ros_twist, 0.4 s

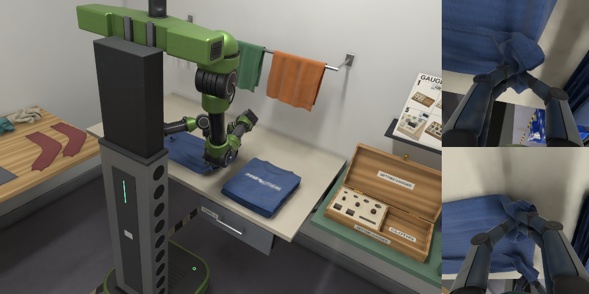R 520 -89 862, 0 6 -100, -12 -99 -6, 0, tips 0 -7 146, 12 9 146, -12 10 147. L 324 -82 861, 0 6 -100, 6 -100 -6, 2, tips 0 15 144, 12 -4 147, -12 -3 146. Base. Camera -881 -798 1854, 74 41 -53, 53 -85 8

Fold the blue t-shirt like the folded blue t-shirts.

right_twist: {linear: {x: 0.001, y: 0.072, z: 0.103}, angular: {x: -0.05, y: 0.01, z: -0.09}}
right_gripper: {position: 0.000}
right_thumb: {thumb_x: 0.000, thumb_y: 0.000, thumb_z: 0.000}
right_index: {index_x: 0.000, index_y: 0.000, index_z: 0.000}
right_middle: {middle_x: 0.000, middle_y: 0.000, middle_z: 0.000}
left_twist: {linear: {x: 0.001, y: 0.075, z: 0.102}, angular: {x: -0.04, y: 0.01, z: 0.09}}
left_gripper: {position: 0.000}
left_thumb: {thumb_x: 0.000, thumb_y: 0.000, thumb_z: 0.000}
left_index: {index_x: 0.000, index_y: 0.000, index_z: 0.000}
left_middle: {middle_x: 0.000, middle_y: 0.000, middle_z: 0.000}
cmd_vel: {linear: {x: 0.000, y: 0.000}, angular: {z: 0.000}}
